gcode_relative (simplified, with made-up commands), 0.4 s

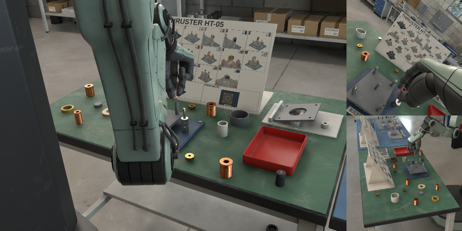R 479 314 146, 0 1 -100, 96 26 0, 6, tips 20 43 149, 31 67 150, 9 67 151, -13 50 71. Base. Camera -177 -348 565, 62 63 -47, 69 -72 -5

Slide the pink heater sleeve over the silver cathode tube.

G91 G1 X6.6 Y-23.9 Z-19.8 A-0.1 B0.3 C-1.3 S0.0
